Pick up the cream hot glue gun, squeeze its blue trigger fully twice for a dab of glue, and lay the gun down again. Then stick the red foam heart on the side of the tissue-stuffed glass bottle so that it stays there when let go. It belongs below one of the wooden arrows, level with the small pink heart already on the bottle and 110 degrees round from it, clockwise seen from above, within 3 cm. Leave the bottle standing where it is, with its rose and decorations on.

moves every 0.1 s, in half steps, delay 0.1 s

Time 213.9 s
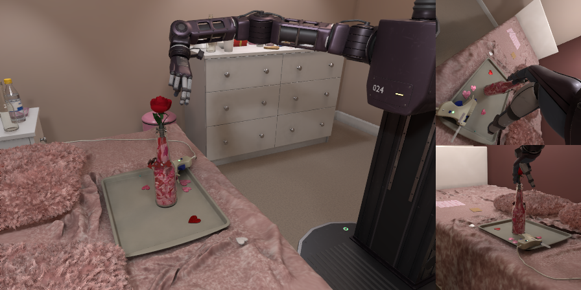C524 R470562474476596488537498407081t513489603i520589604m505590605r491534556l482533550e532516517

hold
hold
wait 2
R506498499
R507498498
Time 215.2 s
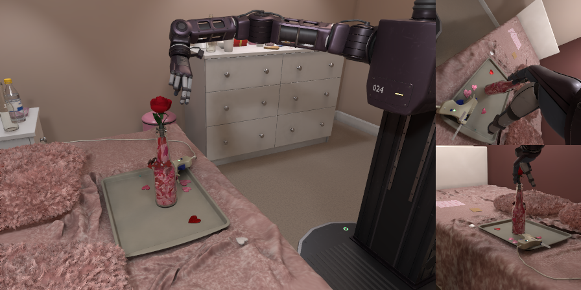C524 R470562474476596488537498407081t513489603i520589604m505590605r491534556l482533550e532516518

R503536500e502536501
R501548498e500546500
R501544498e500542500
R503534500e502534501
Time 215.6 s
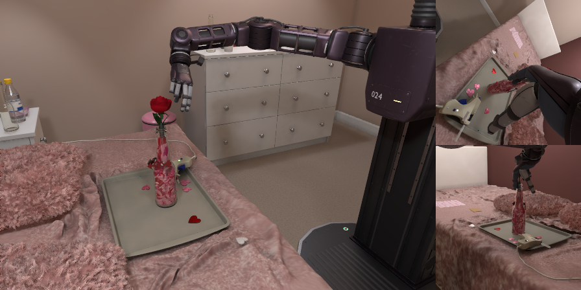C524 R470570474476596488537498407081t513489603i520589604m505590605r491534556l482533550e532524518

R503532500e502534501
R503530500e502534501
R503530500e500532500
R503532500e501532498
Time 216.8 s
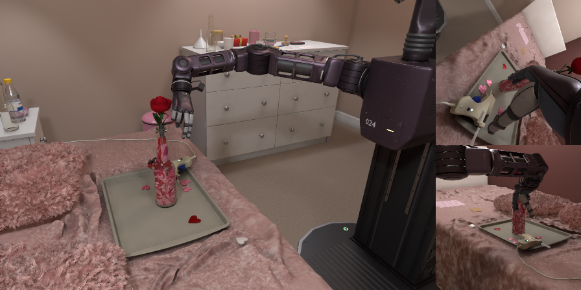C524 R470590474476596488537498407081t513489603i520589604m505590605r491534556l482533550e532544518

R501540498e500544500
R501532498e500536500
R503526500e502528501
R503528500e502532501
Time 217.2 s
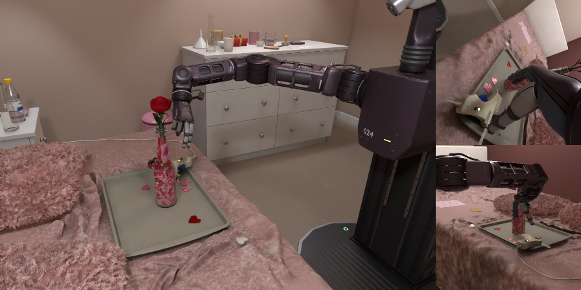C524 R470597474476596488537498407081t513489603i520589604m505590605r491534556l482533550e532551518

R503530500e500534500
R501522498e501530498
R501508498
hold
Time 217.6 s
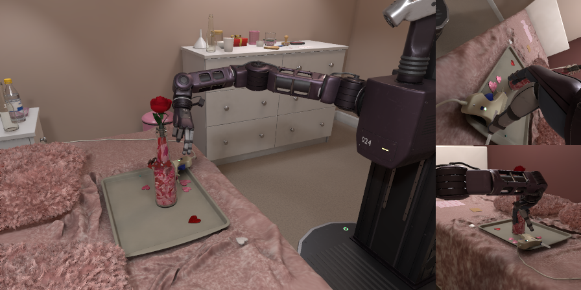C524 R470602474476596488537498407081t513489603i520589604m505590605r491534556l482533550e532556517

hold
hold
hold
R499530502t500502501i500498501m500498500
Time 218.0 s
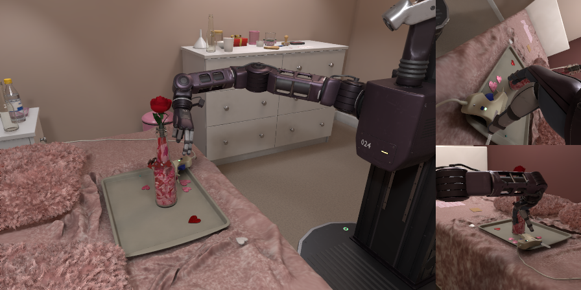C524 R470602474476596488537498407081t513489603i520589604m505590605r491534556l482533550e532556517

R496560502501498498500t500505501i500494501m500495500
R494566501t500504501i500494501m500495500
R494552498t500504501m500495500
R497534497t500509501i500498500r500500499l500500499
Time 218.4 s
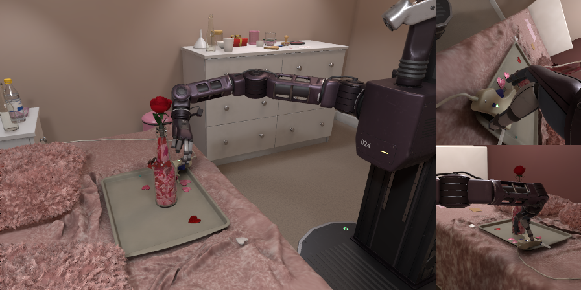C524 R468613474477597488538498407077t513494604i520583605m505584605r491534556l482533550e530562514

R501524498t500502500i500501500m500499500l500499500
R503516500t500506501i500497500m500497500r500500499l500500499
R503510500t500497499i500501500m500499500l500500501
Rm500501500
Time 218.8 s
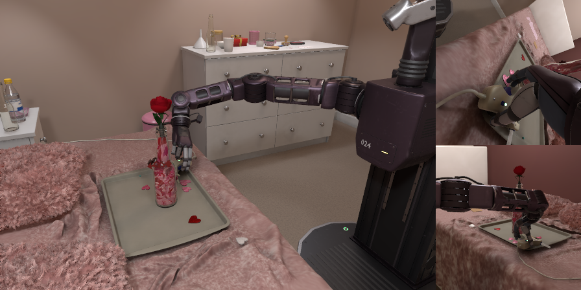C524 R468617474477597488538498407069t513500605i520581606m505581605r491534555l482533550e530565514

Ri500502500m500501500
hold
Rt500499500
hold
R501500498498500499500t500506500i500496500m500495500
R500502500494500498500
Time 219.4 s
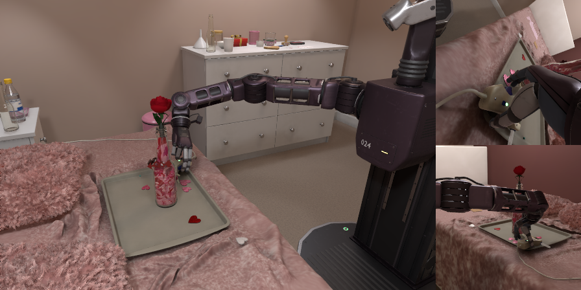C524 R468618474477597488538498407074t513496604i520583606m505582605r491534555l482533551e530565513

R500504500494500498500t500506500i500496500m500495500
Rt500506500i500496500m500495500
Rt500506500m500495500
Rt500506500i500496500m500495500
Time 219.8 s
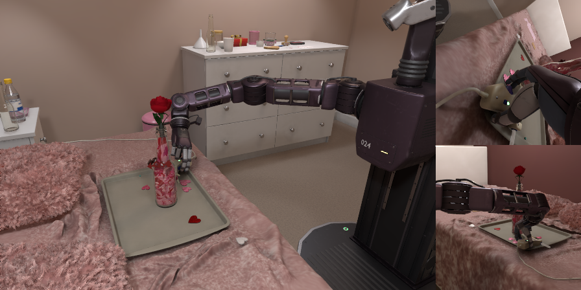C524 R468618474478597485537495407060t513504604i520577606m505576605r491534555l482533551e530566513

Rt500505500i500497500m501500500
Rt499500500i500497500m500501500
Rt500499500i500497500
Rt500499500i500496500
hold
Rt500504500i500501500m500498500l500500499
Rt500510500i500498500m500496500r500500499l500500498
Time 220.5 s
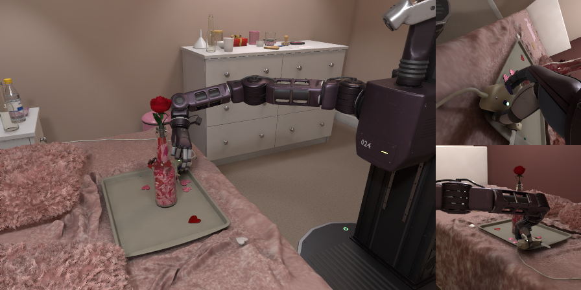C524 R468618474478597486537495407055t513506604i520572606m505575605r491534555l482533550e530566513

Rt501515499i500495499m500494499r500500497
Ri499493500m500493499l501500498
Rt501514499i499492500m500492499r500500498l501501498
Ri499491500m500491499r500500498
Rr500500498l500500498
Rm500492499r500500498l500500498
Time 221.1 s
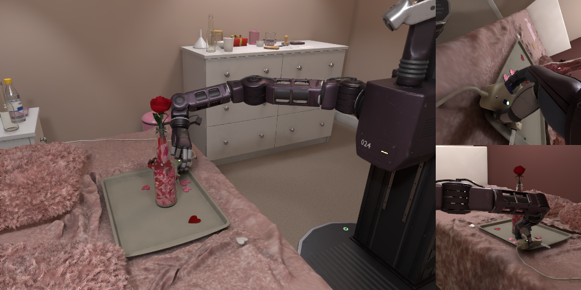C524 R468618474478597486538495407051t513509605i520571606m505573605r492534551l482534546e530566513

R501494498
R501488498t501515498i499493499r500501498l500501498
R503478500
R503468500
R503460500r500501498l500501498
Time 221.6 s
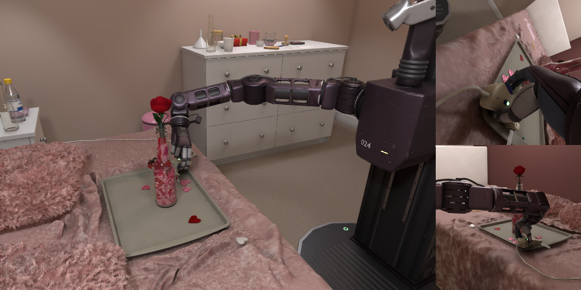C524 R468616474478597486537495407051t513509604i520571605m505573605r492534549l482534544e530565513

R503454500
R503460500e502474501
R503478500e503482500
Re501494498
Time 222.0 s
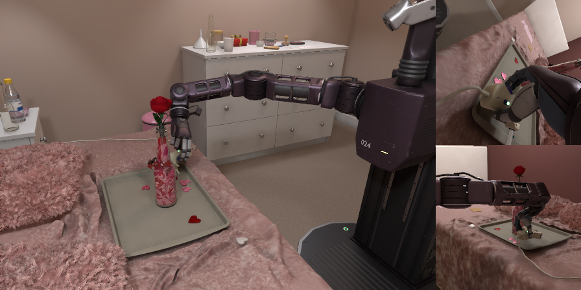C524 R468608474478597486537495407051t513509604i520571605m505573605r492535547l481535543e530560513

hold
hold
hold
Rt500518498i499490500m501491499r500501500
Rt501530493i499484498m501485497r500501501l501499501
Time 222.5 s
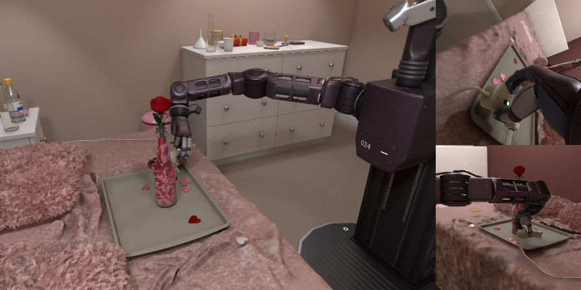C524 R468608474478597486537495407051t513509604i520571605m505573605r492535547l481535543e530560513

Rt503539488i498480497m500480495
Ri498480497
Rt504538487i497479496m500479494r500500499l500501500
Ri498479496m500479494l500501499
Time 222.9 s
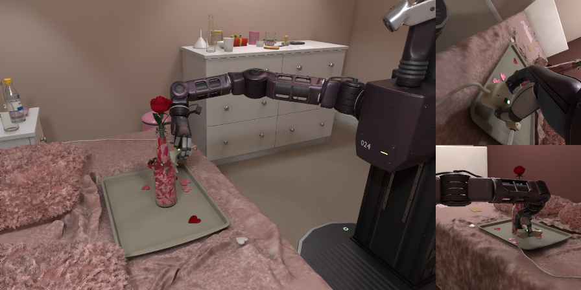C524 R468608474478597486537495407044t513513604i520568605m505571605r492536548l482534544e530560513

Rt503536488
hold
hold
hold
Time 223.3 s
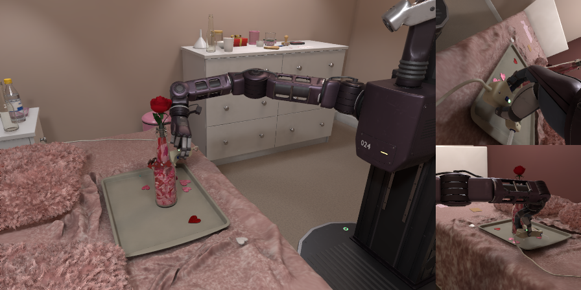C524 R468608474478597486537495407040t513516604i521565605m504570605r492536547l482535543e530560513

hold
hold
hold
hold
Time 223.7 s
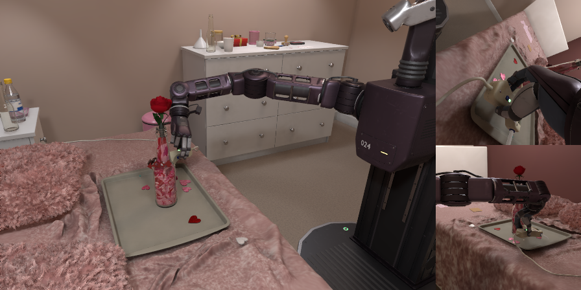C524 R468608474478597486537495407038t513517604i520564605m504569605r492536547l482535543e530560513

hold
hold
hold
Rt501525492i498489498m501486497
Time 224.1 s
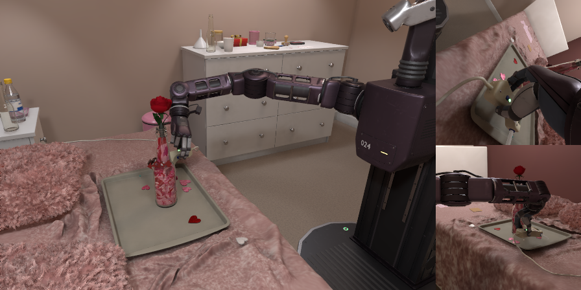C524 R468608474478597486537495407037t513517604i520564605m504569605r492536547l482535543e530560513

Rt500519495i498492499m501489498
Rt500515497i498494500m501491499
Rt500512498i499495500m501492499
Rt500511498i499495499m501493499
